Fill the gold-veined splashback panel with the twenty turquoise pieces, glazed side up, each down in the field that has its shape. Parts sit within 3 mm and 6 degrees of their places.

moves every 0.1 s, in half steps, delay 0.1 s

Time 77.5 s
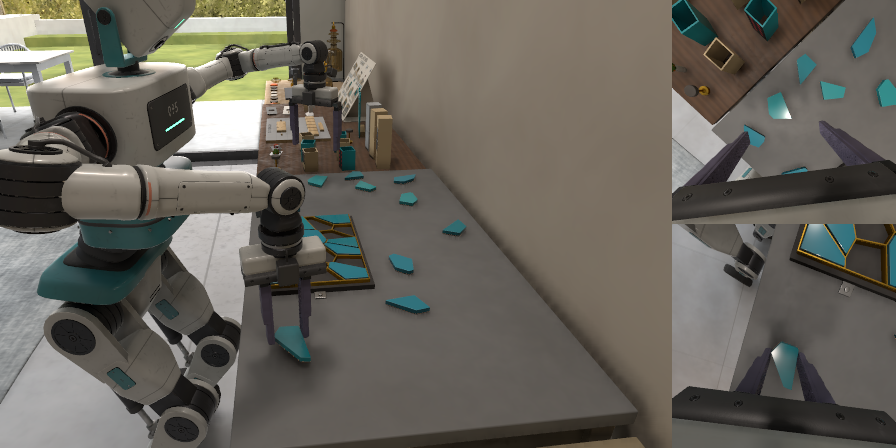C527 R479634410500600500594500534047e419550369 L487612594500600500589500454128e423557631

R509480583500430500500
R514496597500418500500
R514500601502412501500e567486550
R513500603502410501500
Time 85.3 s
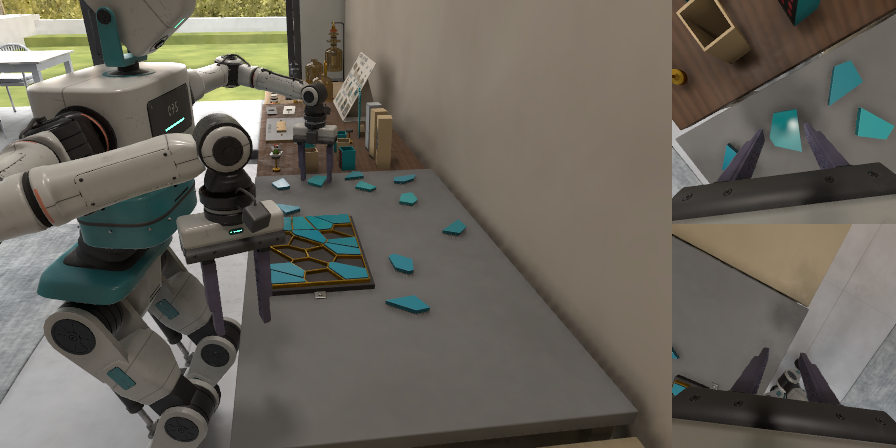C527 R466612385500600500409500458055e396559361 L486642602500600500597500476073e419563633

L500500500500500500460
L500500500500500500490
L500500500500500500490
L500496500500500500490
L500484500
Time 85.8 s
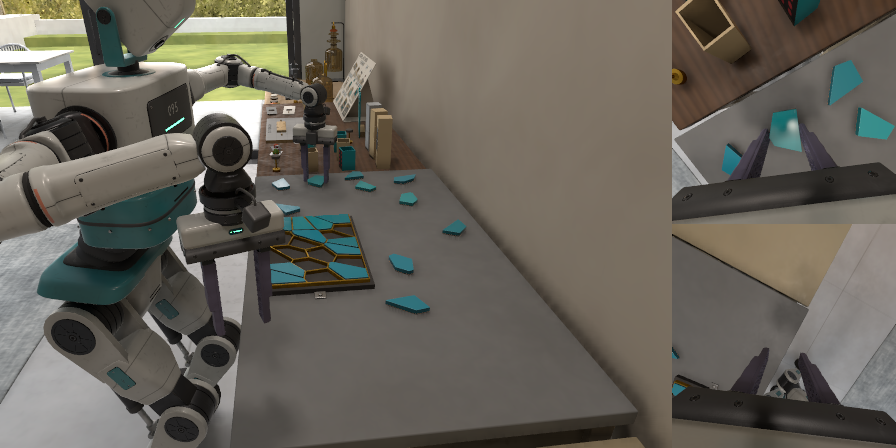C527 R466612385500600500409500458055e396559361 L486642602500600500597500476054e419563633

L500468496500502500500
L497450483500512500500
L492442467500526500500
L488458440500548500500
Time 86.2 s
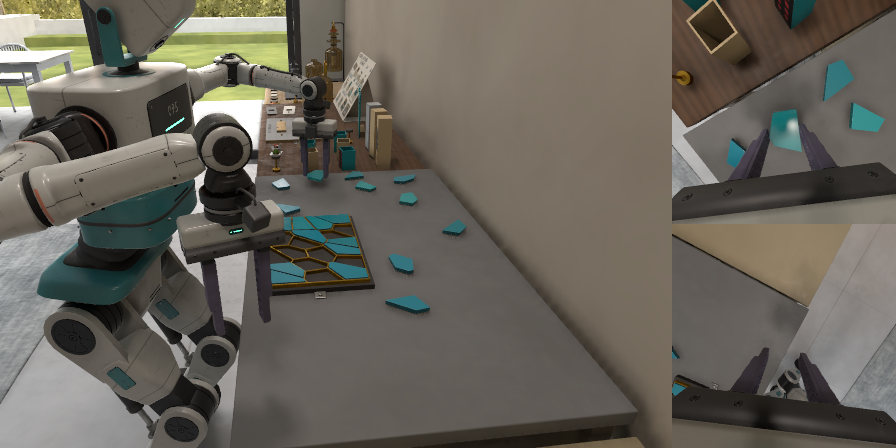C527 R466612385500600500409500458055e396559361 L486634599501600500595499469054e419562633

L485482416499568502500e533484488
L483494401501578503500e547480483
L483498397500582500500e551478479
Re497494501 L479500395499584502500e558482474
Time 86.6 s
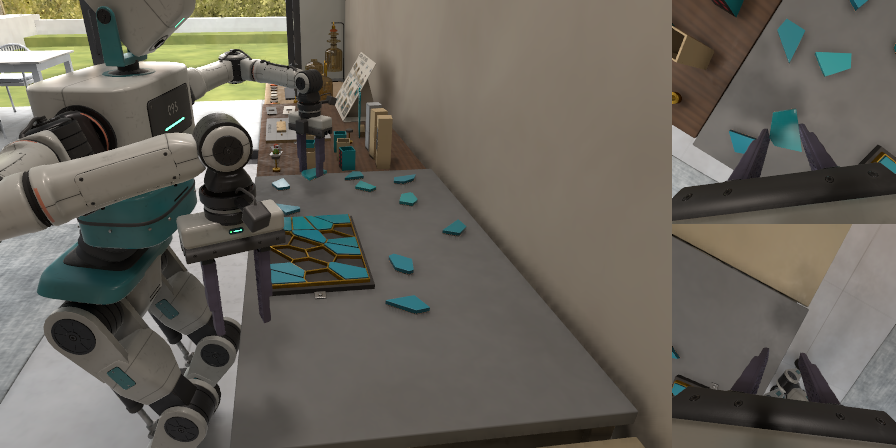C527 R466612385500600500409500458055e396559361 L483630583500600501572500431054e425559631

L479500395497586501500e561484468
L479502395497586501500e568484458
L481500396500584500500e572482451
L482500394500584500500e575482442
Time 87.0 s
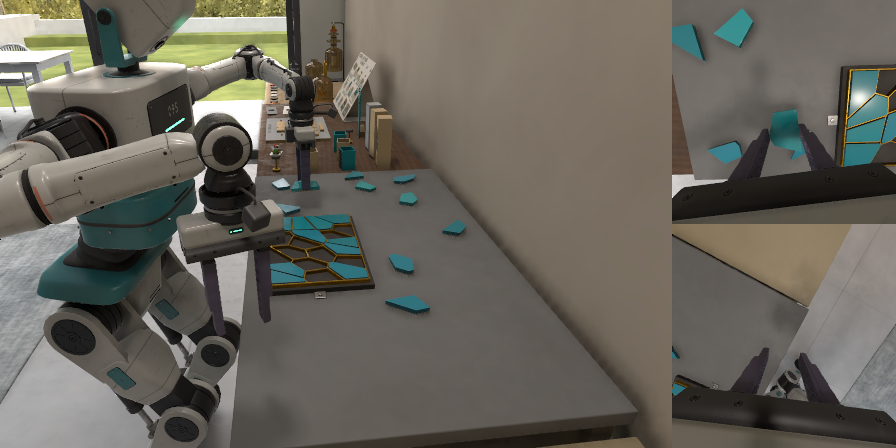C527 R466612385500600500409500458055e396558361 L478630557500600501506501400054e444554620

L480498393497584501500e572486433
L479498395497584501500e569488427
L481500396499584502500e567490422
R500500500 L481500396499584502500e562496413
